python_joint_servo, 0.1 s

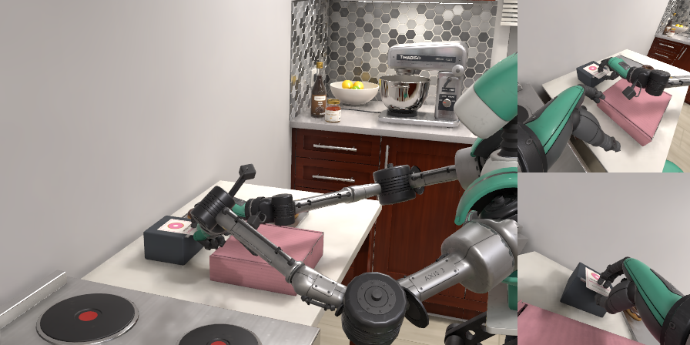R joints 75 12 -75 69 -10 -56 86, 746 6 81, 67 2 -74, 74 -7 67, 18, tips 15 31 124, 24 63 126, 6 64 125, -10 40 66, -21 39 60. L joints 67 47 -40 79 103 -76 5, 575 182 144, -31 -56 -77, -87 49 -1, 90, tips 15 6 125, 24 -100 126, 6 -99 126, -10 -40 66, -22 -39 59. Torso joints 232. Base. Camera 103 1293 681, 34 -89 -30, -93 -36 0
right.servo_j([1.317, 0.210, -1.318, 1.201, -0.182, -0.984, 1.499])
right.gripper.move(0.018)
right.move_thumb(0.015, 0.031, 0.124)
right.move_index(0.024, 0.063, 0.126)
right.move_middle(0.006, 0.064, 0.125)
right.move_ring(-0.010, 0.040, 0.066)
right.move_little(-0.021, 0.039, 0.060)
left.servo_j([1.178, 0.823, -0.695, 1.379, 1.800, -1.319, 0.085])
left.gripper.move(0.090)
left.move_thumb(0.015, 0.006, 0.125)
left.move_index(0.024, -0.100, 0.126)
left.move_middle(0.006, -0.099, 0.126)
left.move_ring(-0.010, -0.040, 0.066)
left.move_little(-0.022, -0.039, 0.059)
torso.move(0.232)
base.move(0.000, 0.000, 0.000)

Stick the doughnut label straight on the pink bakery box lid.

right.servo_j([1.318, 0.203, -1.316, 1.186, -0.183, -0.975, 1.499])
right.move_thumb(0.015, 0.030, 0.124)
right.move_index(0.024, 0.063, 0.125)
right.move_middle(0.006, 0.063, 0.125)
left.move_index(0.024, -0.099, 0.126)
left.move_middle(0.006, -0.100, 0.126)
left.move_little(-0.021, -0.039, 0.059)
